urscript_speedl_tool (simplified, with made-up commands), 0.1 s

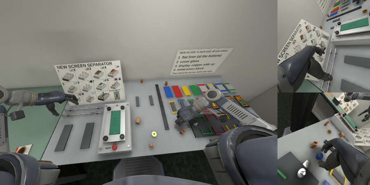R 280 582 219, 0 100 0, -93 0 -35, 34, tips 15 22 124, 24 71 125, 7 71 125, -10 40 66, -21 39 59. L -393 450 248, 0 100 0, -69 0 -72, 86, tips 15 4 125, 23 -97 126, 7 -97 125, -10 -40 66, -22 -39 60. Base. Head -6 52. Camera 623, 0 78 62, 100 0 0

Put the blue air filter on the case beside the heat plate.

right: speedl(in_tool([0.000, 0.000, 0.027, 0.00, 0.00, 0.00]), a=5)
right: rq_move(180)
right: set_thumb([0.000, 0.000, 0.000])
right: set_index([0.000, -0.013, 0.000])
right: set_middle([0.000, -0.010, 0.000])
right: set_ring([0.000, 0.000, 0.000])
right: set_little([0.000, 0.000, 0.000])
left: speedl(in_tool([0.000, 0.000, 0.000, 0.00, 0.00, 0.00]), a=5)
left: rq_move(27)
left: set_thumb([0.000, 0.000, 0.000])
left: set_index([0.000, 0.000, 0.000])
left: set_middle([0.000, 0.000, 0.000])
left: set_ring([0.000, 0.000, 0.000])
left: set_little([0.000, 0.000, 0.000])
set_base([0.000, 0.000, 0.00])
set_head([0.00, 0.00])
